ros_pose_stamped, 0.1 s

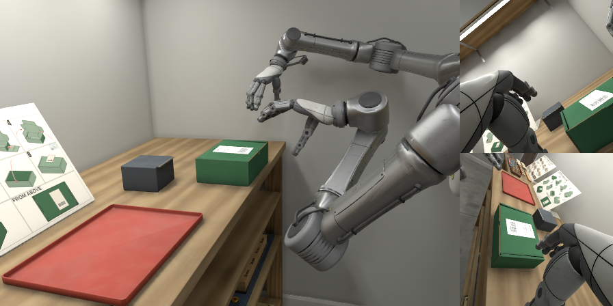R 731 -258 1033, 2 8 -100, 29 95 8, 104, tips 9 -10 133, 25 112 135, 7 112 135, -11 113 131. L 527 44 1010, 69 16 -71, -69 -16 -71, 104, tips 9 10 133, 25 -112 135, 7 -112 135, -12 -113 131. Base. Camera 87 921 1226, 55 -79 -26, -83 -56 -4
right_pose: {position: {x: 0.7311, y: -0.2576, z: 1.0328}, orientation: {x: 0.145, y: 0.989, z: 0.041, w: 0.005}}
right_gripper: {position: 0.1037}
right_thumb: {thumb_x: 0.0088, thumb_y: -0.0100, thumb_z: 0.1328}
right_index: {index_x: 0.0248, index_y: 0.1123, index_z: 0.1349}
right_middle: {middle_x: 0.0065, middle_y: 0.1121, middle_z: 0.1350}
right_ring: {ring_x: -0.0113, ring_y: 0.1129, ring_z: 0.1314}
left_pose: {position: {x: 0.5267, y: 0.0437, z: 1.0103}, orientation: {x: -0.724, y: 0.574, z: -0.236, w: 0.300}}
left_gripper: {position: 0.1037}
left_thumb: {thumb_x: 0.0087, thumb_y: 0.0103, thumb_z: 0.1328}
left_index: {index_x: 0.0248, index_y: -0.1123, index_z: 0.1349}
left_middle: {middle_x: 0.0069, middle_y: -0.1122, middle_z: 0.1353}
left_ring: {ring_x: -0.0116, ring_y: -0.1131, ring_z: 0.1314}
base: {forward: 0.0000, left: 0.0000, turn_left: 0.000}

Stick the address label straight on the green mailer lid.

finished: true
